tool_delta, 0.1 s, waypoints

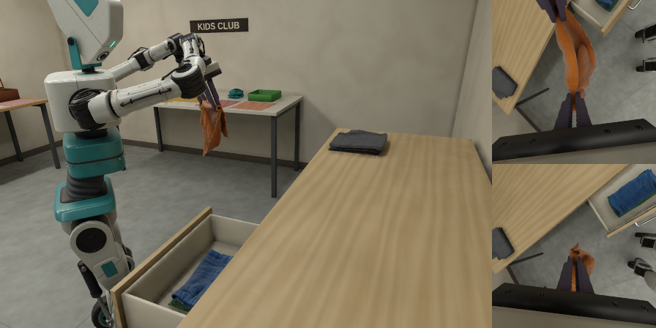R -122 281 1339, 31 94 14, -87 34 -37, 8. L -198 281 1502, 31 94 14, -86 34 -37, 8. Base. Camera 1436, -1 36 93, 100 3 0

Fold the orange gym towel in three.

R500500500500499501498 L501499500499500501499 B500500598
